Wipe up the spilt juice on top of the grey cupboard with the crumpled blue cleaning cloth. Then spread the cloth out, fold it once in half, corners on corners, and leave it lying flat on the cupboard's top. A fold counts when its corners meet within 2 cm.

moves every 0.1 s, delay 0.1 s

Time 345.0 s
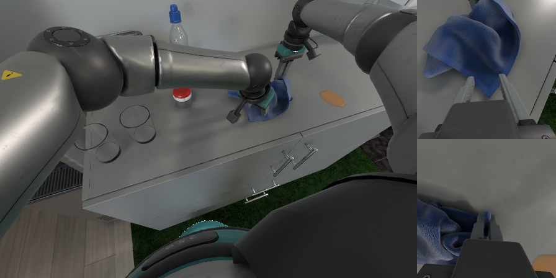C558 R566607379500600500594500533008e571535313 L540604340531587539578500437044e461531291

L501510501
L500510500
L500509500
L500505500
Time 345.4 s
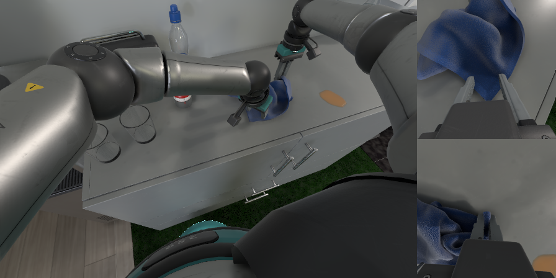C558 R565607379500600500594500533008e571535313 L541608341531587538578499437044e464535290

hold
L500503500
L500503500500500500500
hold
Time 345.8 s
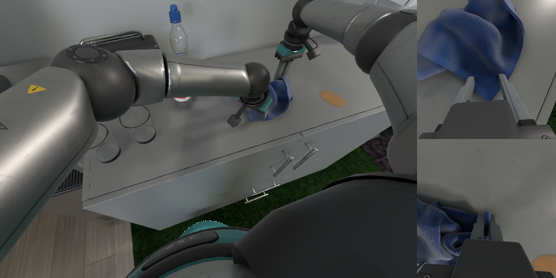C558 R566607379500600501594500533008e571535313 L541608341532587539578499437044e464535290

L500503500500500500490
L500503500500500500490
L500503501499500500490
L500503501499500501490
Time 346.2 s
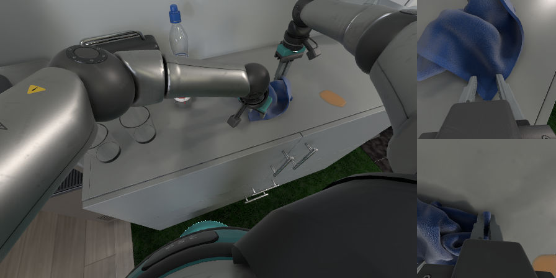C558 R565607379500600500594500533008e571535313 L541608341532586539578499437032e464535290

L500502501500500501490
L500502500500500500490
L499502500500500500490
L499502499499500500492
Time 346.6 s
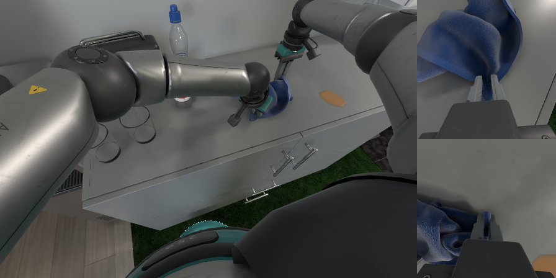C558 R565607379500600500594500533008e571535313 L541608342532586539578499437012e464536290

L498502498499500501494
L498502499
hold
hold
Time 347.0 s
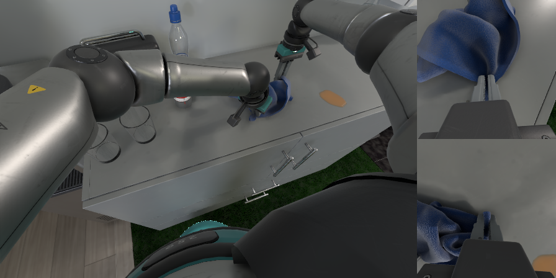C558 R565607379500600500594500533008e571535313 L541608341532587538578499437005e464535290

R501488501 L500489500498500500500e499490501
R503474501501500499500 L501474500496501500500
R505462500503501498500 L503460500494502499500
R507456499503501498500 L504454499494503499500
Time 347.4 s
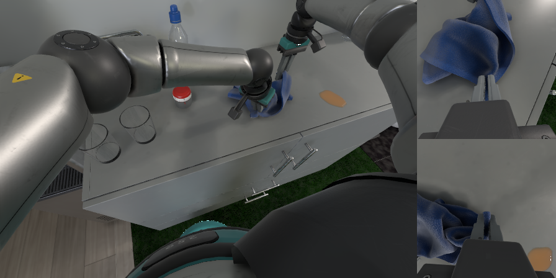C558 R566602379501600501594499533008e573533313 L541603341532588536577497436005e464532290

R509454499503500499500 L505451500495504498500
R511454498503500499500 L507451500496504496500
R514451497504501498500 L508450500498503495500e499477500
R516448496505501498500 L509448500501503495500
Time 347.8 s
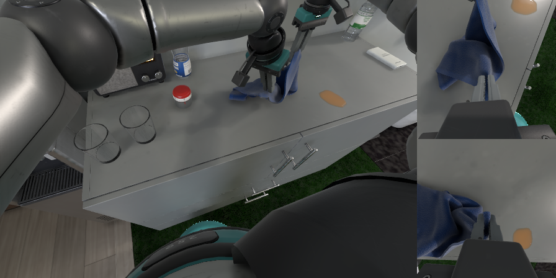C558 R570579378503600507595495532008e580525309 L544580341538589527573489433005e463524291

R519447495506501498500 L510447499504503495500
R523448495506501497500 L513449498505503495500
R528450494506501497500e512481488 L517451499508504490500
R533454492506502497500 L521455500511504486500e489489499
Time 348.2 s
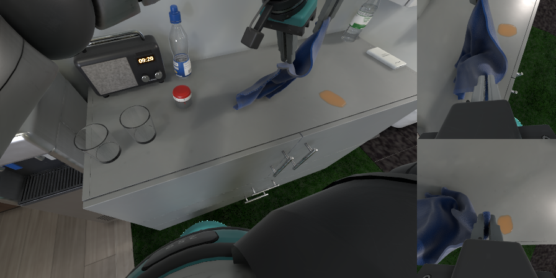C558 R579557376507598516595488530008e587518304 L549557341546583530569487429004e462514290

R541465490507502496500 L525465500514504483495e487495500
R547478489507501496500 L529478499516504481500
R551496488507501497500 L530497499516503480500
R535504492505501498500 L521505499510502486500
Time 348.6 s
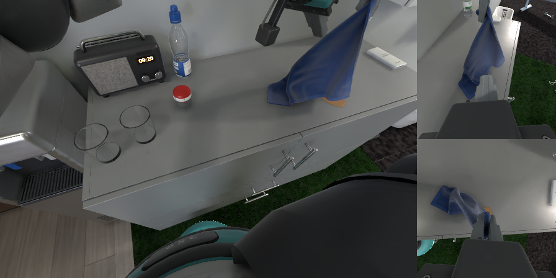C558 R598544372512596526595481526008e594513297 L560544341568560542561486422000e457512291

R514504497
hold
hold
hold
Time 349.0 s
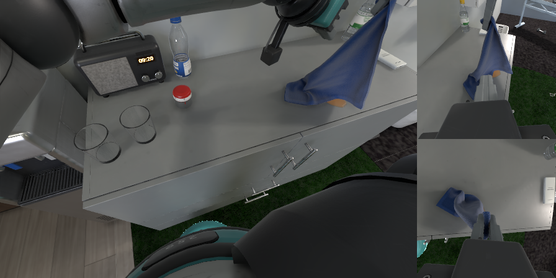C558 R604545370514595529594479525008e599515292 L564545340573552545559486420000e456517291

L501500500
hold
R500499500
hold
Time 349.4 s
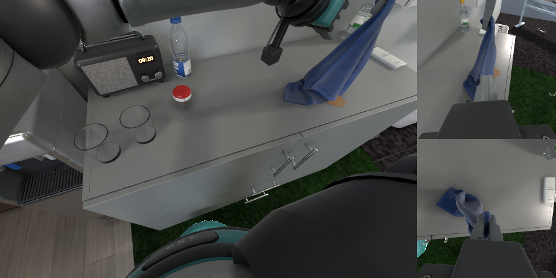C558 R604545370514595529594479525008e599515292 L564545340573552544559486420000e457517291

hold
hold
hold
hold
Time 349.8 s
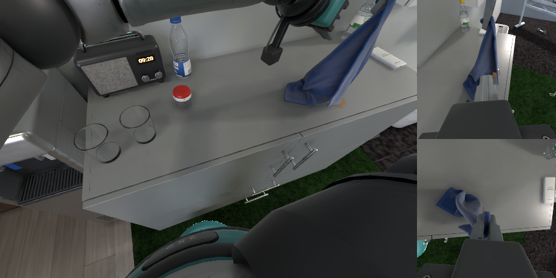C558 R604545370514595529594479525008e598515292 L564545340573552544559486420000e457517291

hold
hold
hold
hold
